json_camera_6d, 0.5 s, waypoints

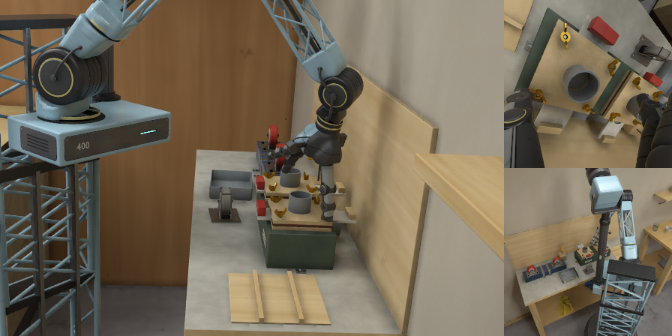R 131 49 1556, -23 80 55, -47 -59 66, 152, tips 0 -99 173, 30 125 157, 0 91 178, -30 123 158. Camera 672, 6 -95 -30
{"arm": {"position": [0.131, 0.049, 1.556], "rotation": [-0.851, 0.108, -0.513, -0.470, -0.591, 0.656], "gripper": 0.152, "thumb": [0.000, -0.099, 0.173], "index": [0.030, 0.125, 0.157], "middle": [0.000, 0.091, 0.178], "ring": [-0.030, 0.123, 0.158]}}

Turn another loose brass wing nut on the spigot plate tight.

{"arm": {"position": [0.151, 0.044, 1.578], "rotation": [-0.995, -0.036, -0.096, -0.053, -0.614, 0.787], "gripper": 0.152, "thumb": [0.000, -0.081, 0.181], "index": [0.030, 0.125, 0.157], "middle": [0.000, 0.091, 0.178], "ring": [-0.030, 0.126, 0.156]}}
